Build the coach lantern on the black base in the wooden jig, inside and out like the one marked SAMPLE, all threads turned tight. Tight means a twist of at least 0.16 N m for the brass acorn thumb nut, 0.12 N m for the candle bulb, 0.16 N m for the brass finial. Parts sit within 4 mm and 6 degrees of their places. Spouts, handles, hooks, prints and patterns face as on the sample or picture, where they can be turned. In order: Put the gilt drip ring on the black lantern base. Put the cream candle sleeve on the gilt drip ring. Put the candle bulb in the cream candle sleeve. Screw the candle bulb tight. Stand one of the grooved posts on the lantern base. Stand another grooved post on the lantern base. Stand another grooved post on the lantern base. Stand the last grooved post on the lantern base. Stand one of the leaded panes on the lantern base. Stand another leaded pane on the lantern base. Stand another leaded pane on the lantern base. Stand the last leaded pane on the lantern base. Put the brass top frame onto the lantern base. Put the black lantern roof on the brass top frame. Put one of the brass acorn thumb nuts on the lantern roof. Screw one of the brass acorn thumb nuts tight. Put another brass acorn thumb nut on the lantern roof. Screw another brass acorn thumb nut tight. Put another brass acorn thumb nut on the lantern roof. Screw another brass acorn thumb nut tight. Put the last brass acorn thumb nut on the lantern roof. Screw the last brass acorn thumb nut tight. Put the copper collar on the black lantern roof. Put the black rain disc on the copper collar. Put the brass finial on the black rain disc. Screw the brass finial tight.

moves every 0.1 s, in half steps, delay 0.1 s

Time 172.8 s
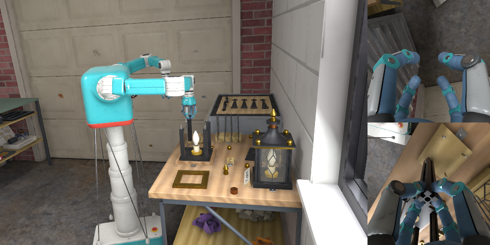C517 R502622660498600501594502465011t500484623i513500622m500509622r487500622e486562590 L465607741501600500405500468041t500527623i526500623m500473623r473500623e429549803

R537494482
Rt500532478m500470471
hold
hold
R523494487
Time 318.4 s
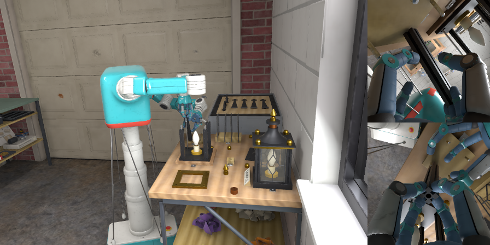C517 R496621663500600499593500464012t500487622i513500622m500513621r489500622e509562593 L503640669466542416593501463057t500527623i526500623m500456623r441500623e461619756

Ri465503471m499465470r535503469
Ri465503471m499465470r535503469 L496498502
Ri465503471m499465470r535503469 L499500514
Ri465503471m498465470r535503469 L502504524
Ri465503471m498465470r535503469 L501504520r501500500
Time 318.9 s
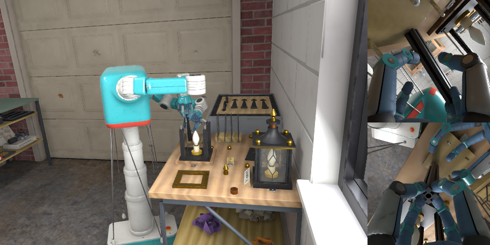C517 R496620663500600499593500464012t500487622i513500622m500513621r488500622e509562593 L504640671466542416593500463057t500527623i526500623m500456623r441500623e461619757

Rt499525482i466503471m498465470r535503469
Rt499525482i466503471m498465470r535503468
Rt499525482i466503471m498465469r535503468
Rt499525482i466503471m498465469r535502468 L496496502
R498496498t499525482i466503471m498465470r535502468 L483496507
R502496498t499525482i466503471m498465470r535502468 L469496512
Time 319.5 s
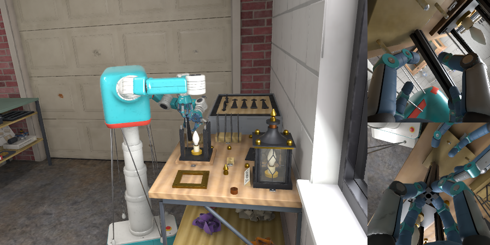C517 R496620663500600499593500464012t500487622i513500622m500513621r488500622e509562593 L503640673466542416593500462057t500527623i526500623m500456623r442500623e461619758

R504496496t499525482i466503471m498465469r535502468 L461498513
R506496494t499525482i466503472m498465469r535502468 L465498511
R506496494t499525482i466503472m498465469r535502468 L479498506
Rt499525482i466503472m497465469r535502468
Rt499525482i466503472m497465469r535502468
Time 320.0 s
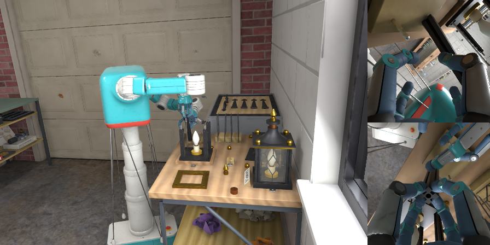C517 R496620663499600500593500464012t500487622i513500622m500513621r488500622e509562592 L496640676466542416593500463057t500527623i526500623m500456623r442500623e456622764

Rt499525482i466503472m497465469r535502468
Rt499525482i466503472m497465469r535502467
Rt499525482i466503472m497465469r535502467
Rt499524483i466503473m497465469r535502468
Rt499524483i466503473m497465469r535502468 L502498498
Rt499524483i467503473m497465469r535502468
Rt499525483i467503473m497465469r536502468 L500498498
Rt499524483i467502473m497465469r536502467
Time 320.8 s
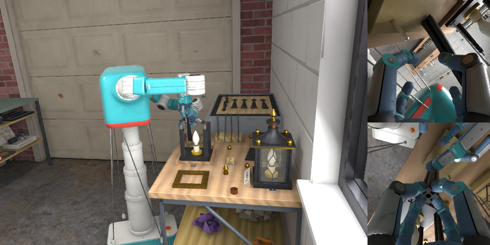C517 R496620663499600500593501464012t500487622i514500622m500513621r488500622e509562592 L496640676466542416593500462057t500527623i526500623m500456623r442500623e456622763

Rt499524483i467502473m497465469r536502467
R508496495t499524483i467502473m497465469r536502467 L498498496
R511496493t499524483i467502473m497465469r536502467 L497496492
R515496491t499524483i467502474m496465469r536502467 L495494488
R517496491t499525483i467502474m496465469r536502467 L497494486
R521496490t499525483i467502474m496465469r536502467 L497494486
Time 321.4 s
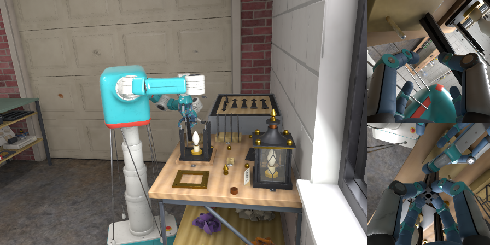C517 R497620662499600500593501464012t500487623i514500622m500513621r488500622e509562591 L495640674466542416593500462057t500527623i526500623m500456623r442500623e456622763

R523496488t499525483i467502474m496465469r536502467 L497496486
R525496488t500527479i464500469m500467472r535500469 L499496488
hold
hold
hold
hold
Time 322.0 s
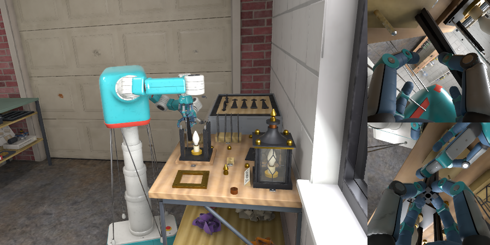C517 R497620662498600500593502465012t500487622i513500622m500512621r488500622e509562591 L494639672466542416593500462057t500527623i526500623m500456623r442500623e456622762

L504500498
L506502498
L506502496
hold
hold
hold
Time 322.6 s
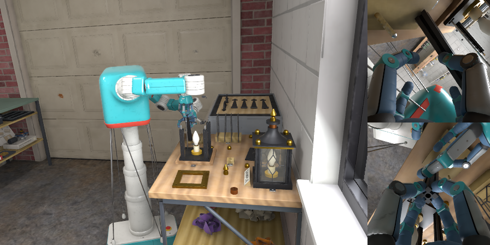C517 R497620662498600500593502464012t500487622i513500622m500512621r488500622e509562591 L495639672466542416593500462057t500527623i526500623m500456623r442500623e456622761

L510500497
R523496490 L517500493
L521500492
L521500492
R521496490 L523500492
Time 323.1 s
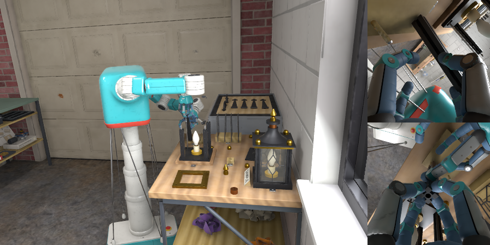C517 R497620662498600500593501464012t500487622i513500622m500512621r488500622e509562591 L497640671465542416592499462057t500527623i526500623m500456623r442500623e458621760

L525500492
L525498492
hold
hold
hold
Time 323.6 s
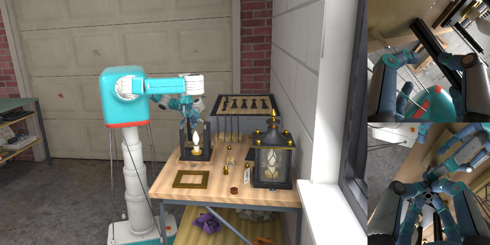C517 R497620662499600500593501464012t500487622i513500622m500513621r488500622e509562591 L498640671464542416591497459057t500527623i526500623m500456623r443500623e459620758

L523498490
R521496490 L527500488
R523498490 L529498486
R523498490 L531498486
hold
hold
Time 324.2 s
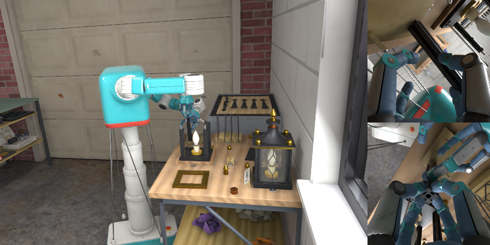C517 R498620662499600500593501464012t500487622i513500622m500513621r488500622e509562590 L499640671464542417591496458057t500527623i526500623m500456623r442500623e460620757

R521498490 L527498488
L529498488
R521498490t500526481
R521498490 L529496488
hold
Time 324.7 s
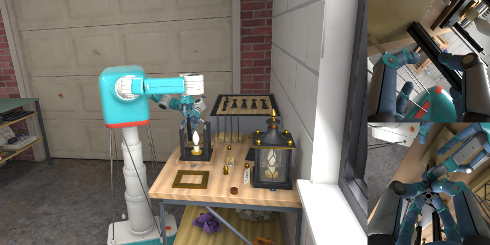C517 R499620662499600500593501464012t500487622i513500622m500513621r488500622e509562590 L499640670464542417591495458057t500527623i526500623m500456623r442500623e461619757

hold
R523498490
L529498488
hold
R523498490
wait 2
R525498488 L531498488
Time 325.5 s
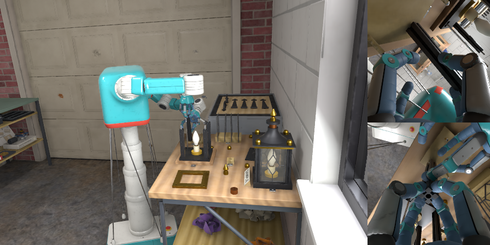C517 R499620662499600500593501464012t500487622i513500622m500512621r488500622e509562590 L500640670464542417591494458057t500527623i526500623m500456623r442500623e461619756

R527498488 L533498486
R527498488 L533496486
L535496487
R527498488
hold
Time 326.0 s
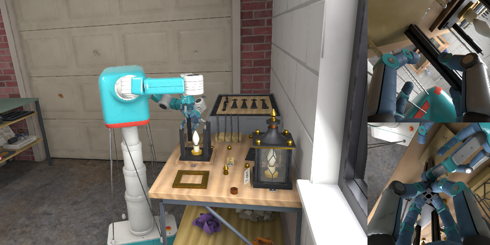C517 R500620661499600500593501464012t500487622i513500622m500513621r488500622e509562589 L501640670464542417590494458057t500527623i526500623m500456623r442500623e462619756

R521498490
hold
hold
R523498490 L531498488
R525498488 L533498488
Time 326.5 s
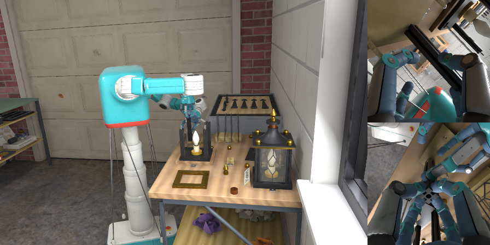C517 R500620661499600500593501464012t500487622i513500622m500513621r488500622e509562589 L501640670464542417590494458057t500527623i526500623m500456623r441500623e462619756

R527498488 L535496487
R529498486 L535496487
hold
hold
R529498488
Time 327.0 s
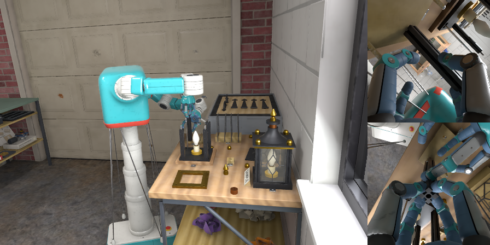C517 R500620661498600500593501464012t500487622i513500622m500512621r488500622e509562589 L501640670464542417590494457057t500527623i526500623m500456623r441500623e462618755

L535498487
R529498486
hold
hold
R525498488 L533496488
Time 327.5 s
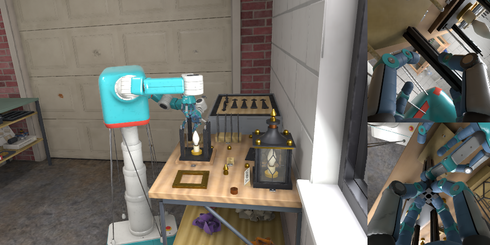C517 R501620661498600500593501464012t500487622i513500622m500512621r488500622e509562588 L502640669464542417590494458057t500527623i526500623m500456623r441500622e462618755

R527496488
R529496486 L535498487
R531496486 L535498487
hold
hold
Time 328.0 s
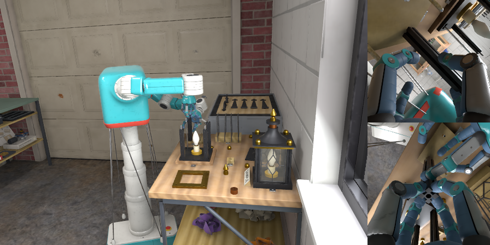C517 R501620661498600500593502464012t500487622i513500622m500512621r488500622e509562588 L502640669464542417590494457057t500527623i526500623m500456623r441500622e463618754

R529496488500490496500 L535498487
R529496490500480496500
R531496492500474496500 Lr501500500
R529496494500472496500
R528494498500472496500
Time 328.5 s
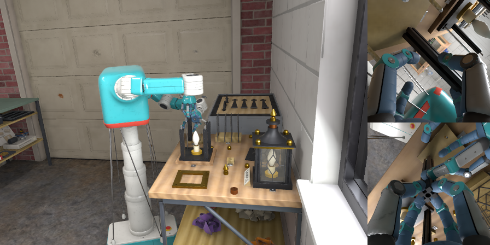C517 R502620660498600500597502478013t500485623i513500622m500511621r487500622e509562588 L502640669463542417590493457057t500527623i526500623m500456623r441500622e463618754

R528494500500470496500
R526496502500470496500
R526494502500472496500 Lr500500501
R524496502502480498500t500530478i466500470m500468473r539500467
R524496500
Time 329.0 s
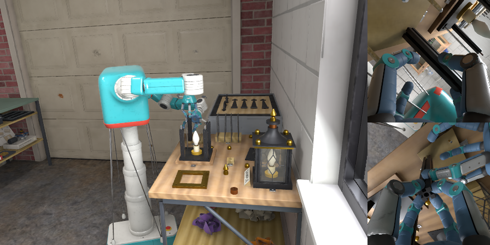C517 R502620661499600498600501499015t500483624i512500622m500511621r484500624e509562590 L502640669463542417590493457057t500527623i526500623m500456623r441500622e463618754

L535496487
hold
hold
R522496498502504496500
R522496496502514496500
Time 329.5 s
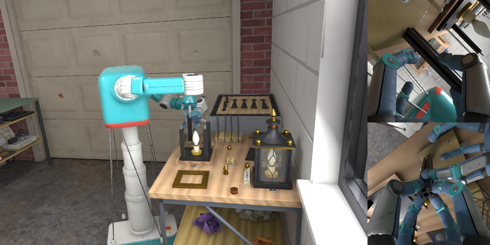C517 R502620661499600499600501499015t500483624i512500622m500511621r484500624e509562589 L502640669463542417590493457057t500527623i526500623m500456623r441500623e463618754

R522496496502520496500
R523496494502522498500
R523496492502522498500i467500472m499469474r540500465
R523496490500524498500
R521496488500526498500
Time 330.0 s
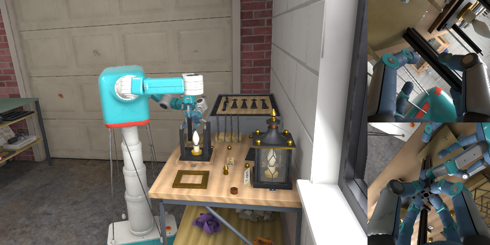C517 R502620661499600500598501478013t500484623i511500622m500511620r485500624e509562589 L502640669463542417590493457057t500527623i526500623m500456623r440500623e463618754

R521496486500526498500t500529480m499469473r540500464
R521496486500526498500
R519496485500528498500i465500470m499471475r538500466
R519496485500528498500
R519498485500530498500
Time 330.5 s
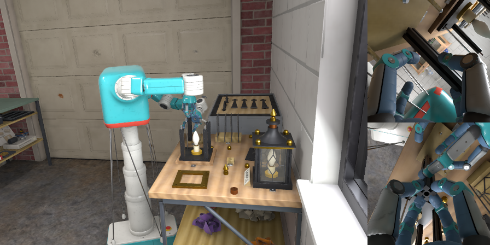C517 R502620660499600500590501457012t500484623i514500623m500509620r487500623e509562588 L502640669463542417590493457057t500527623i526500623m500456623r440500623e463618754

R519498483498532498500t500530479i464499469m499472476r536499468
R519498483498532498500
R519498483498532498500i462499468r534499470
R521498482500530498500i461499467m500470475r533499471
R521498482500522498500i461499467m500469474r532499472
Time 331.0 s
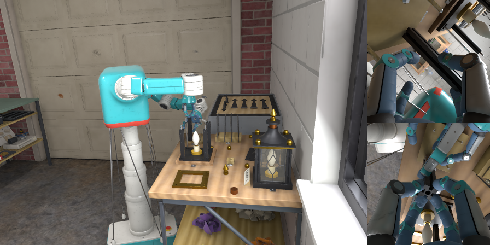C517 R502620660499600500578500438013t500484623i517500624m500511620r490500621e508562587 L502640669463542417590493457057t500527623i526500623m500456623r440500623e463618754

Rm500469473r533500470
hold
hold
R523498486498500500500
R523498488498488500500e500486502
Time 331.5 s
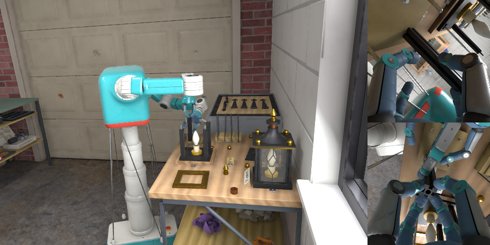C517 R502620659499600501577501436013t500484623i518500624m500511620r491500621e508562586 L502640669463542417590493457057t500527623i526500623m500456623r440500623e463618754

R525498490498484498500e500488502
R525498490498482498500
R525498490500480498500
R525498492500478498500
R523498494498476498500i462500469m500471475
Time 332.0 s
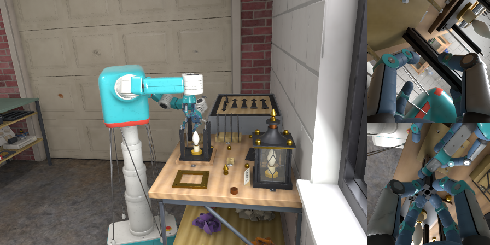C517 R502620660499600500588501452012t500483624i516500623m500509620r489500622e508561587 L502640669463542417590493457057t500527623i526500623m500456623r440500623e463617754

R523498494498474498500
R523498494500474498500t500531478i465500471m500472476r536500468
R523498494500474498500i466500472m499473477
R523498494500474498500
R524498496500472498500i467499473m499473478r537499467
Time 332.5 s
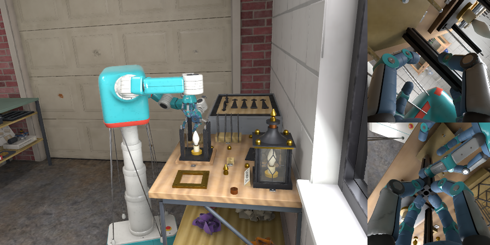C517 R503620660499600500596501474012t500482624i513500622m500508619r487500623e509562588 L502640669463542417590493457057t500527623i526500623m500456623r440500623e463617754

R524500498500472498500i467499473m498473477r537499466
R524500500500470498500i467499473m498473477r537499466
R526500500500470498500t499532478i467499474m498471476r538499466
R528500500500472496500t499531478i468499475m497470475r538499466
Ri465500470m500469473r538500467
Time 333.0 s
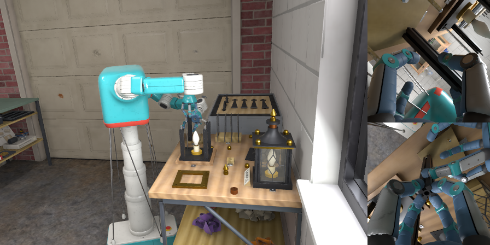C517 R502620661499600499600501496014t500482624i513500622m500510620r485500623e509562589 L502640669463542417590493457057t500527623i526500623m500456623r441500623e463617754

R526500500502490498500
hold
hold
R524500498500504496500
R524500496500514496500
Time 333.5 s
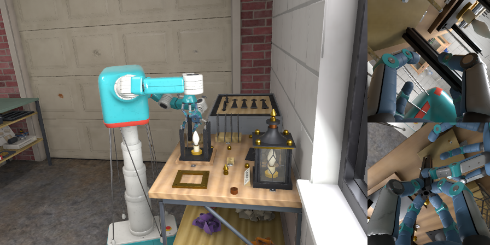C517 R503620661499600499600501499015t500482624i512500622m500510620r484500623e509562589 L502640669463542417590493457057t500527623i526500623m500456623r441500623e463617754

R525500494502520498500
R525500492502522498500
R525500492500524498500
R523500490500526496500
R523500488500526498500
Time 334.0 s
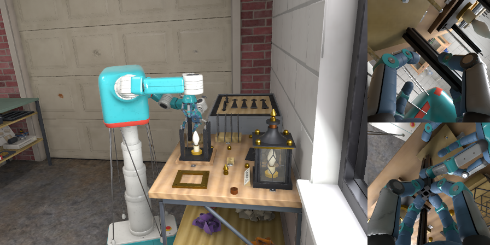C517 R503620661499600499598501478013t500483624i512500622m500509620r485500623e509562589 L502640669463542417590493457057t500527623i526500623m500456623r440500623e463617754

R521500486500526498500m500471474
R519500485500526498500
R519500485500528498500m500472476r537500469
R521500486498528498500
R519500483498528498500
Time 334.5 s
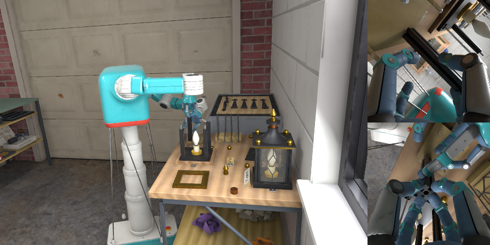C517 R503620660499600500590501457012t500483624i514500622m500508619r487500622e508562587 L502640669463542417590493457057t500527623i526500623m500456623r440500623e463617754

R519500483500530498500
R519500483500532498500i463500467m501472476r534500471
R519500483498534498500m501472476r533500473
R519500483498532498500i461500466m501472475r531500473
R521500484498524500500m502471475r531500475
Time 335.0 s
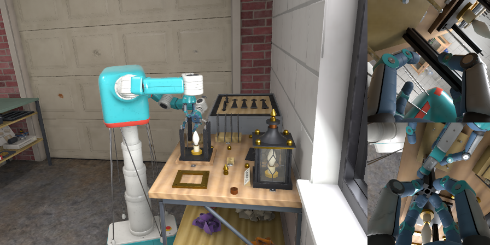C517 R502619659500600500578500438013t500483624i518500624m500510620r490500621e508562587 L502640669463542417590493457057t500527623i526500623m500456623r440500623e463617754

Rt501531479i459500465m502470474r530500475
R523502482498510498500t500531478i460500467m500469473r533500470
hold
hold
R517500487498494500500 L525496490
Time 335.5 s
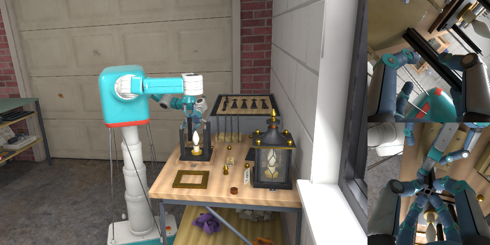C517 R502619659500600501576501435014t500483624i518500624m500510620r490500621e508562586 L502640669463542417590493457057t500527623i526500623m500456623r440500623e463617754

R513500491498480500500 L516496495
R508500497498476498500 L508498499
R504498500498474498500 L502498502e489508509
R498498504498470498500 L496498506e487510509
R494498506500470500500 L489498507
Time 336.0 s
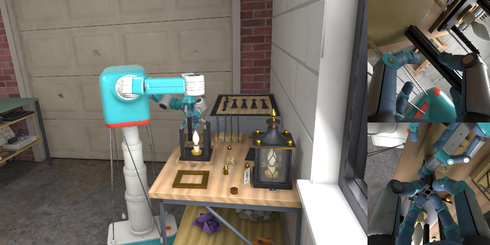C517 R502619660500600500588500453012t500484623i516500623m500510620r489500622e509562588 L501640670465542416592497460057t500527623i526500623m500456623r441500623e461619756

R494498506500480500500t500530479i463500469m500470474r535500469
Rt500529480i465500471r536500468 L494498504
hold
hold
hold
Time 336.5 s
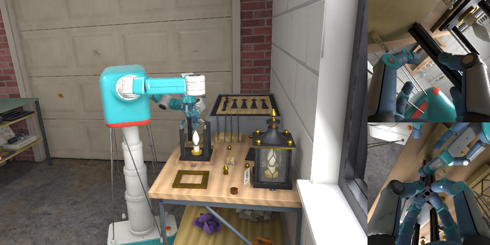C517 R502620661500600500593500463012t500485623i514500622m500510620r487500622e509562589 L500640671466542416593500462057t500527623i526500623m500456623r440500623e459620758

Ri466500472m499470474r537500467 L498496500
Rm498470474 L496496502
Rm498470474 L494494502
Rt499528480i466501472m498470474 L494494502
Rt499528480i466501472m498470474r537501466
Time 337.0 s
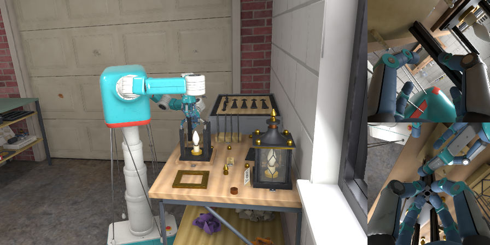C517 R502620661500600500593500463012t500485623i514500622m500510620r487500622e509562589 L500640671466542416593500462057t500527623i526500623m500456623r440500623e459620759

Rt499528480i466501472m497470474r537501466
Rt499528481i466501473m497470474r537501466
Rt499520487i474501481m497477482r530501476
Rt500494498i505500499m500507500r499500498
Rt500490496i507500499r493500499
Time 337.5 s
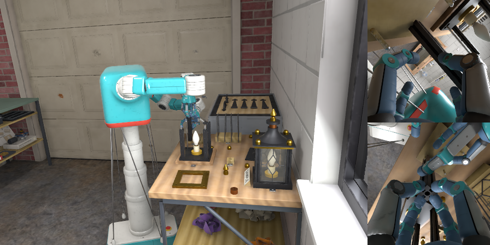C517 R502619661500600500593500463012t500484623i514500622m500510620r487500622e509562589 L500640671466542416593500462057t500527623i526500623m500456623r440500623e459620759

Ri507500499m500507499r493500499
Rt500485499i507500499m500507499r493500499
Rt500493503i508500501m500507499r491500501
Ri505500502m500510501r494500502
Rt500501503m500514503
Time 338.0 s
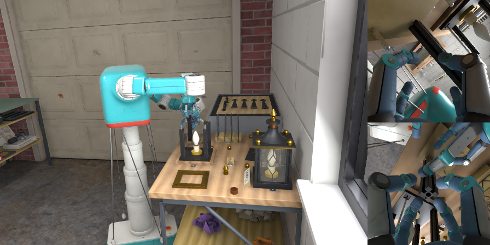C517 R501620661500600500593500463038t500469621i524500621m500520619r477500621e509562590 L499640671466542416593500462057t500527623i526500623m500456623r440500623e459620759

Ri500500501m500516503
Rm500514503
hold
hold
R488496503
